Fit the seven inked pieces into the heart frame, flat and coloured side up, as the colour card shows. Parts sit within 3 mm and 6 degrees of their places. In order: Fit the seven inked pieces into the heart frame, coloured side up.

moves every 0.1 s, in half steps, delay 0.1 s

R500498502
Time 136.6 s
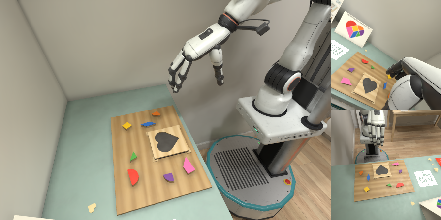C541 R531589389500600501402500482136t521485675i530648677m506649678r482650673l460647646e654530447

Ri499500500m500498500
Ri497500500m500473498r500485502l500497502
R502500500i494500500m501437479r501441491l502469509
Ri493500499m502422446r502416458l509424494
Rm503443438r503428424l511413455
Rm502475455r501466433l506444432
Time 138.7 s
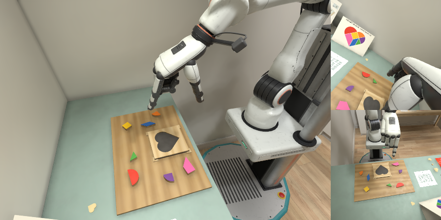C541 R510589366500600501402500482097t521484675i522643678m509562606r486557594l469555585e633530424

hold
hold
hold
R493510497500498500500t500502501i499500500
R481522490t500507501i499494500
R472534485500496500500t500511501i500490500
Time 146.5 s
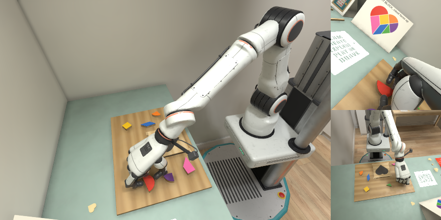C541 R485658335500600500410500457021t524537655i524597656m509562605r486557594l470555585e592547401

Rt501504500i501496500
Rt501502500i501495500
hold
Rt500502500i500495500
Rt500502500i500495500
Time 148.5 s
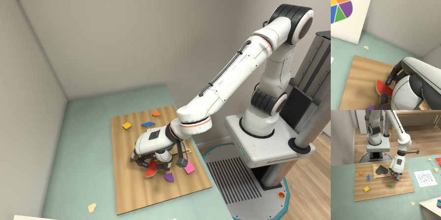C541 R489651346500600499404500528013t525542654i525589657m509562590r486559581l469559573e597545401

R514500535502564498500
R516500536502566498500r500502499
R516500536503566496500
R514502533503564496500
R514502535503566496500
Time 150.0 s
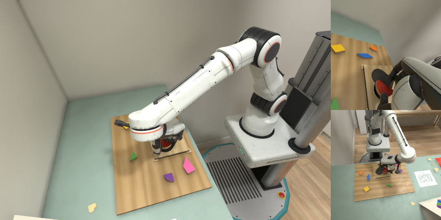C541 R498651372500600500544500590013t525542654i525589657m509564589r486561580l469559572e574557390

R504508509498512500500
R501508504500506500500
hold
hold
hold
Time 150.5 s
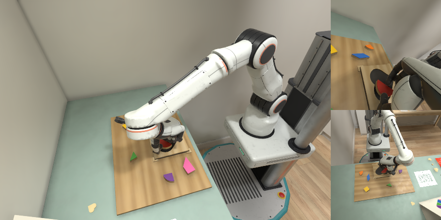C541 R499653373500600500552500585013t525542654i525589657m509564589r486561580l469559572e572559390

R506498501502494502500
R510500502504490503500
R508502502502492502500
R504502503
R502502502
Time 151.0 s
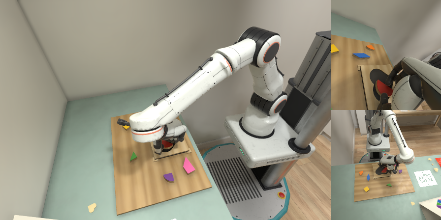C541 R500654373498600501547499588013t525542654i525589657m509564589r486561580l469559572e574558390

R504504503502500500500
R502506502
R502506500
R499504494
R496504489
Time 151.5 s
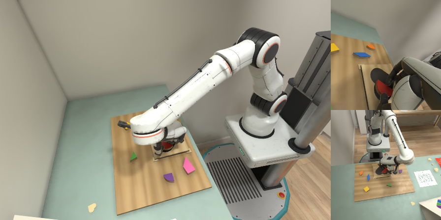C541 R500655373499600502547499588013t525542654i525589657m509564589r486561580l469559572e573558390

R496502489
R497500493
hold
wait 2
Rt500503499i501496498
Rt500499500i500499500
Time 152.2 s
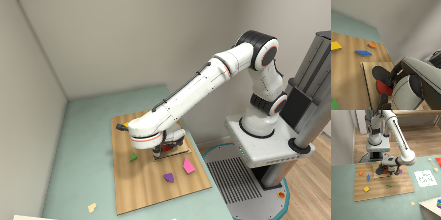C541 R499656371498600502547499588013t525542654i525589657m509564589r486561580l469559572e572559388

Ri500501500
Rt500498500i500502500
Ri500503500
Rt500499500i500503500m500498506r500497504l501498503
Rm500497510r500496505l500498504
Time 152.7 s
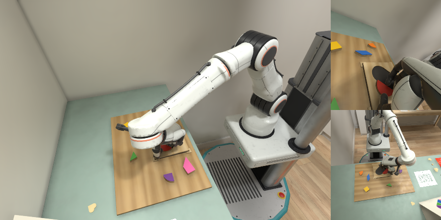C541 R499656371498600502547499588016t525540654i525591657m509564589r486561580l469559572e572559388

Rm500498512r500497509l501497508
Rt500501500m500500509r500499506l500499505
Rm500501507
Rr500500503l500500502
Rr500500503l501500502
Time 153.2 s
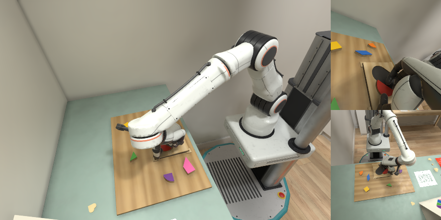C541 R499656371498600502547499588015t525540654i525593657m509562603r486557589l469556580e572559388

Rm500500501r500500503l501500502
R502494502t499496500i499503500r500500503l501500502
R502488502l500500502
R504480501498494500500
R507474497500482500500l500499501
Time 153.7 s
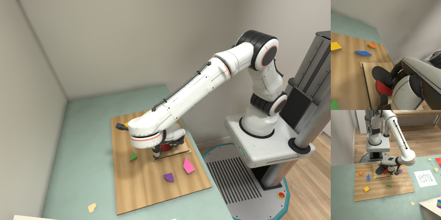C541 R499655371498600502548499588019t524538654i524595657m509562605r486557593l470556583e572559388

R512478492500468500500l501499501
R514488489500458500500
R517494487500450502500
R521496486502442502500
R521496484502438500500
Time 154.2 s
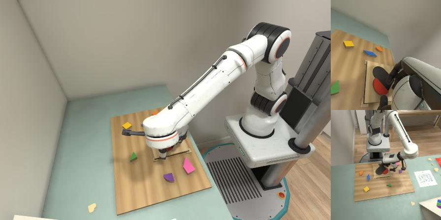C541 R501651368498600501517499598021t524536654i524596657m509562605r486557594l470555585e581554390

R521498484500438500500
R521498486500436500500
R521496486500438502500
R521496484500438502500
R521496484500436500500
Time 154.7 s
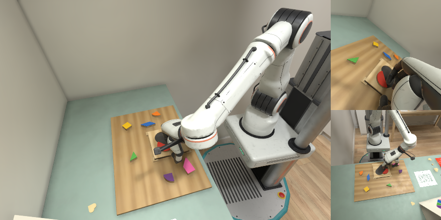C541 R507651363498600501459498591021t524537654i524596657m509562605r486557594l470555585e597546397

R521496484500438500500
R519496485500438500500
R519498485500436500500
R519498483498438500500
R521496484498438500500
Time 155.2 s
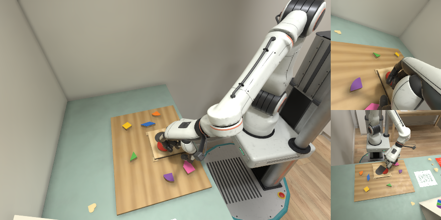C541 R512651358498600501414498551021t524537654i524596657m509562605r486557594l470555585e610542409

R521496486498438500500
R519496485498436500500
R517496485498438498500
R517498485498442498500
R515500487496448499500
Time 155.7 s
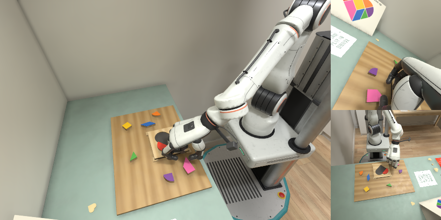C541 R518651353499600502400499494021t524537654i524596657m509562605r486557594l470555585e621541419

R512504490496456499500
R509514494498466500500
R507522495498476498500
R502524498498488498500
R500518500
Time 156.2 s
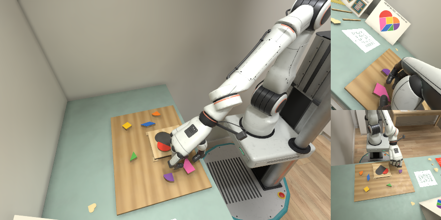C541 R521655350499600502410500457021t524537654i524596657m509562605r486557594l470555585e623542420

R500512502
R500506502
hold
hold
hold
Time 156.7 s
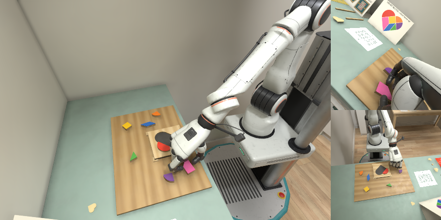C541 R521658350500600501410500456021t524537654i524596657m509562605r486557594l470555585e622541419

hold
R500500502
hold
R500500502
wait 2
R500500500498500500500t501505500i501496500
Rt501506500i501495500
R500500500i500495500
Rt500502500i500495500
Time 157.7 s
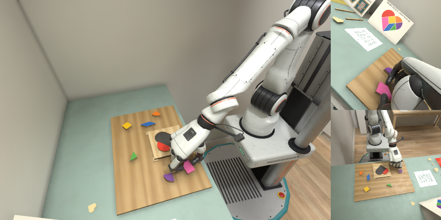C541 R521658349500600500410500456014t525541654i525592657m509562605r486557594l470555585e622541419

Ri500495500
Rt499497500i500499499
Rt500500499i501498498m500500499r500500499l500500499
Rt500503499i501497498m500500496r500500496l500501497
Rt501507498i501493498m500500495l501500496
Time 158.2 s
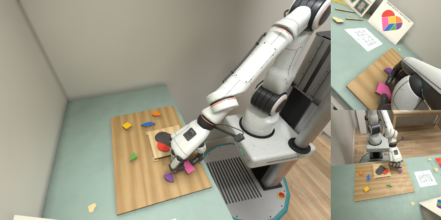C541 R521658349500600500410500456014t524540654i525589656m509562604r486557593l470555584e621541419

R502498502m500500495r500500496l501501496
R502492502m500500495r500500496l501501496
R500484502m500500496r500500496
R494472509500508502500m500500496r500501496l500501497
R490466520500518500500m500500496r500501496l500501497
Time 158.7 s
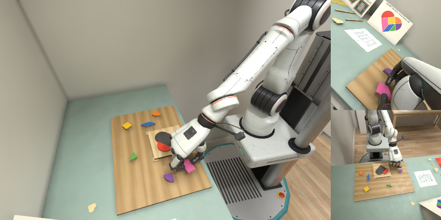C541 R521656350500600500410500456013t525541655i525589657m509562597r486557587l470557578e622541420

R485468536500532500500
R478476549500544500500m500500496r499501496l500501497
R472488560500556500500
R469496565502560500500m500501497r499501497l500501497
R467500567504562501500
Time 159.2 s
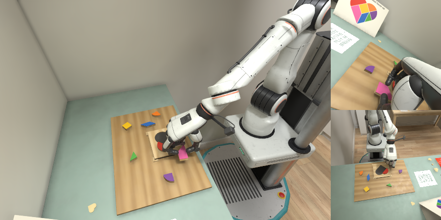C541 R515650363500600498400500499013t525541655i525589657m509562591r486558581l469559573e625542421

R467498565504562501500t500506498i501493497m500502498r500502498l500501499
R470500559504558501500
R476500552504550501500
R482504539504536499500
R486506528504526501500
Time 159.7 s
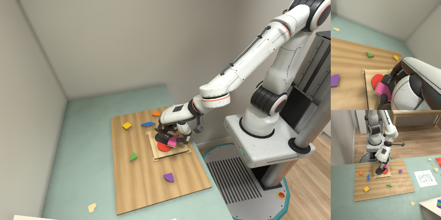C541 R508650377500600499410500543015t524540655i525589657m509564589r486560579l469560572e620541418

R493510515502514500500
R499508506502506500500
hold
hold
R500500502
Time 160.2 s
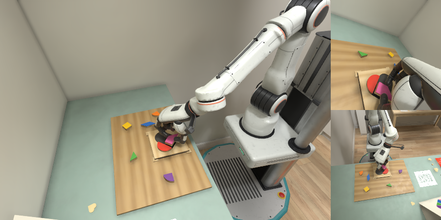C541 R506652380500600500414500552015t524540655i525589657m509564589r486560579l469560572e616541415

hold
hold
R502502502498504500500
R502504502496506499500
R502506502498506500500
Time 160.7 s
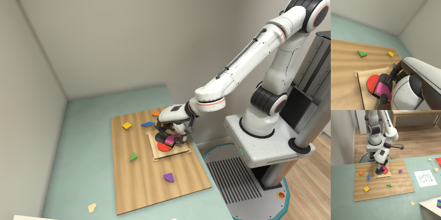C541 R506652380500600499415500553015t524540655i525589657m509564589r486560579l469560572e616541415

R502508500
R500510500500500500500
R500510500
R500508500
R500508500
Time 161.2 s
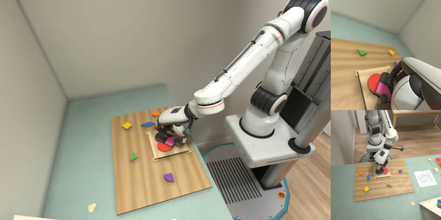C541 R506655380500600499416501555015t524540655i525589657m509564589r486560579l469560572e614541414

R502506498
R503504496
R502502498
hold
hold
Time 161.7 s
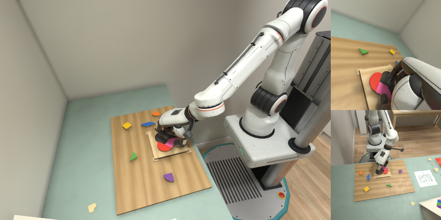C541 R507656379500600499416501555015t524540655i525589657m509564589r486560579l469560572e613541414

Rt500505498i501495498r500501500
Rt500502499i500498499
Rt500499500i500501500r500499500
Rt500498500i500502500r500499500
Rt500497500i500503500
Rt500499500i500504500m500499505r500499502l501498503
Rt500501500m500499508r500499505l500498504
Rt500502500m500499508r500499505l501497508
Rm500500509r500499509l500499505
Rm500500508
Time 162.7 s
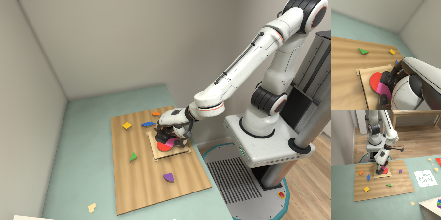C541 R507656379500600499416501555017t524540655i525593657m509563597r486558585l469557578e613541414

Rm500499507r500499506l500500502
Rl501500502
Rr500500503l501500502
Rt499497500i499503500l501500502
R500492500l500500502
R498484502l500499502
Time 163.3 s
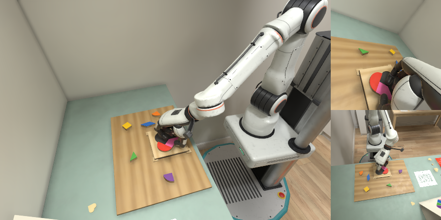C541 R507656379500600499416501555017t524540655i525594657m509562605r486557593l470557582e613541414

R486478510500502500500
R470476519500504500500
R452482527500506500500
R436492535500508500500l501500501
R421498542500508500500
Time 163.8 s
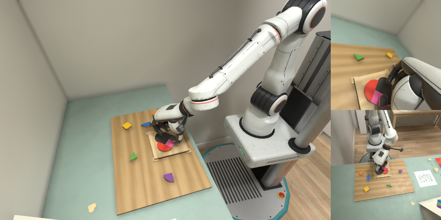C541 R500651382500600499418501557020t524537655i524596657m509562605r486557594l469556584e612542413

R414498547502510500500
R409498550502512502500
R409500548502512502500
R411500548502510502500
R409500548501510504500
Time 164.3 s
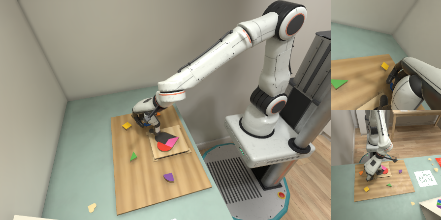C541 R477651394502600499423502564021t524537655i524596657m509562605r486557594l470556585e594545408

R416502545503510505500
R427506541504510503500
R445514530
R464520520501504504500
R484520509
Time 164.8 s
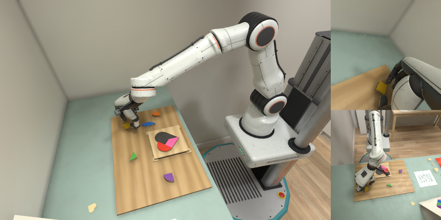C541 R455654406502600500429501570021t524537655i524596657m509562605r486557594l470556585e575553407

R497518504
R502512500
R502506500
R502502500
hold
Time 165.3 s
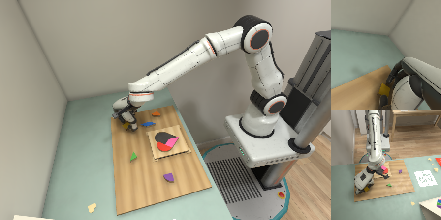C541 R454658406500600500430500571021t524537655i524596657m509562605r486557594l470556585e574554407

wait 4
R502498500
hold
hold
R504498501t501505500i501495500
R504496503
Ri501495500
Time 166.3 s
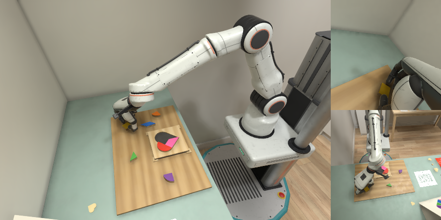C541 R454658406500600500430500571017t524539655i524594657m509562605r486557594l470556585e574554407

Rt500502500i500495500
Ri500495500
Rt500502500i500495500
Rt500500499i500498499l500500499
Rt500502498i501496498m500500497r499500497l500500497
Rt500505497i501495496m500500495r500500496l501500496
R502498500i501495497r500500496
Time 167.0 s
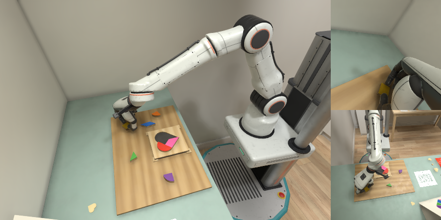C541 R454658406500600500430500571013t524541655i525589657m509561604r486557593l470556584e574553407

R502490500t501508498i501493498m500500495r500500496l501501496
R504482499i501493498m500500496r500500496
R516472493m500500496r500500496l501501497
R529466485500496500500m500500496r500501496l500501497
R550470475500492500500m500500496r500501496l500501497
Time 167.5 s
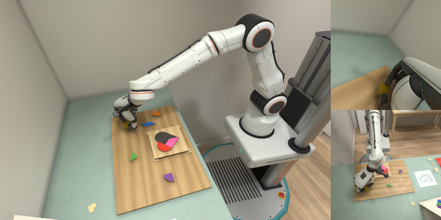C541 R455655406500600500430500571013t524541655i525589657m509562597r486557587l470557578e576552407

R568478464500488500500m500500496r499501496l500501497
R584488455500486500500m500501496r499501496l500501497
R593494451498486498500
R598498447498484498500
R595500449500484498500m500502498r500502499l500501499
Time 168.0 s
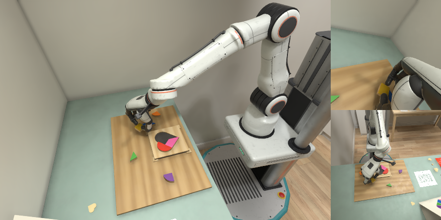C541 R474650395499600500422499563013t524541655i525589657m509563591r486558581l469559573e593545408

R588500454500486498500
R577500460499488496500
R557502470499490496500r499502499
R538506481
R520508490498498498500
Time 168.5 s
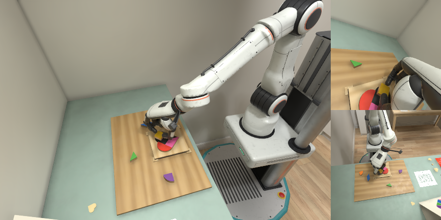C541 R496650383499600501415498553014t524541655i525589657m509564589r486561580l469560573e610542412

R509506496498498498500
R504504501
hold
hold
hold
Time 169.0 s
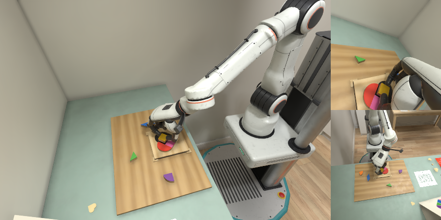C541 R498652382500600500415500552014t524541655i525589657m509564589r485561580l469560572e611542413

R500502502498502500500
R501506504496504499500
R502508502
R502508502
R500508500
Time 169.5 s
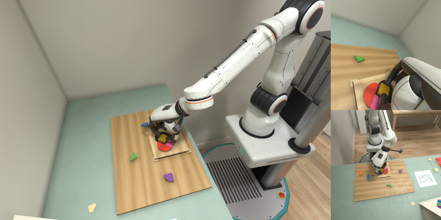C541 R498653382500600499415501553014t524541655i525589657m509564589r485561580l469560572e610542412

R502508498
R502508498
R502508500
R500506498
hold
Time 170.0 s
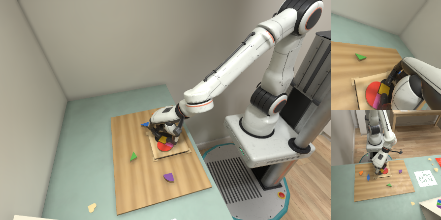C541 R498656382500600499415501553014t524541655i525589657m509564589r485561580l469560572e609542412

R502500498
hold
hold
hold
Rt500503499i500496499
Rt500499500i500499500
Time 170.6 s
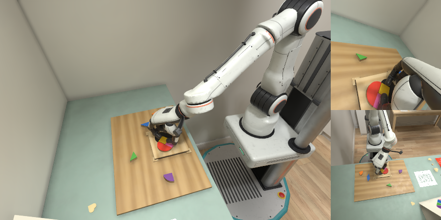C541 R499656381500600499415501553014t524541655i525589657m509564589r485561580l469560572e609542412

Ri500501500
Rt500498500i500502499
Rt500497500i500503499
Ri500502500
hold
Rt500498501
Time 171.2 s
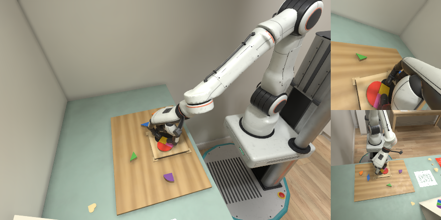C541 R499656381500600499415501553018t524539654i524592657m509564589r485561580l469560572e609542412

Rt500498501
hold
Rr501500500l499500500
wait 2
R500494500t499495501i499505500m500499504r500499502l501498503
R500486502500498500500t499495500m500499508r499498506l501499504
R497478514500490502500t500498499i500503499m500499508r499498505l502497507
R492474529500480502500t500502499m500500509r500498509l501499503
R489482545500466500500t500503500m500499508l502497505
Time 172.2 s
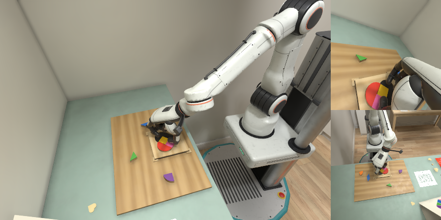C541 R498653382500600499414501551025t523534655i524596657m509563596r486559584l468558577e611542413

R488492555500458500500m500499507r500499507l501498504
R488496555500462502500r500500503l501498504
R489496547500468502500t500501500m500500502r500500502l500500503
R490498543500470502500r500500501
R490498541500470502500l500501502
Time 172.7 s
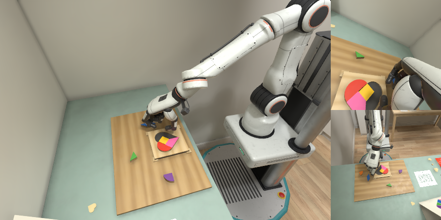C541 R495651394501600499402501520021t523537655i524596656m509562605r486558593l470555583e618541416

R491498537500472502500
R491498535500476502500
R494500533500476500500
R494500533500476500500
R491498535500476502500
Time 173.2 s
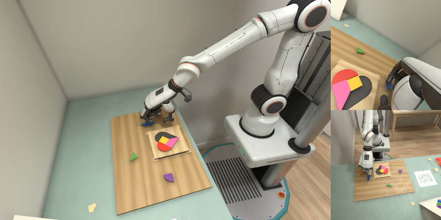C541 R492651404501600499400501494021t523537655i524596656m509562605r486558593l469556585e617541416

R491498537500474502500
R491498537500472502500
R491500537500472500500
R491500539500470500500
R487504546500464500500
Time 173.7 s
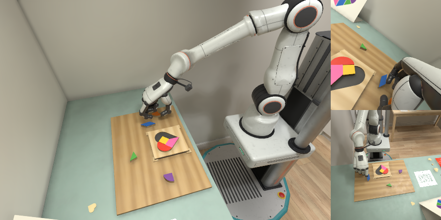C541 R490651414500600500405500470021t523537655i524596656m509562605r486558593l469556585e611542417

R486506552500460502500
R489516547500466502500
R494526533500476500500
R497526518500488500500
R499518506502496500500
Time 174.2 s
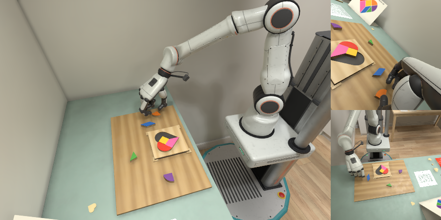C541 R487654425500600500418500442021t523537655i524596656m509562605r486558593l469556585e599544422

R502512500
R502508498
R502502500
hold
hold
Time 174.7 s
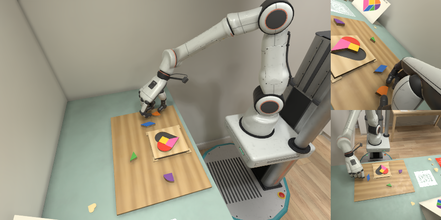C541 R486658426500600500419500441021t523537655i524596656m509562605r486558593l469556585e596544423

R504500499t501505500i500495500
R504500499500500498500
Ri500495500
R502498500t500502500i500495500
Ri501495500
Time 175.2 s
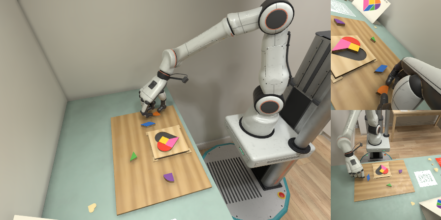C541 R487658426501600501419501441014t524542655i524591656m509562605r486558593l469556585e596544423

Rt500502500i501495500
Rt500500499i500499499l501500499
Rt500503498i500497498m500500497r500500497l501500497
Rt501505497i501495497m500499495r500500496l501501496
Rr500500496
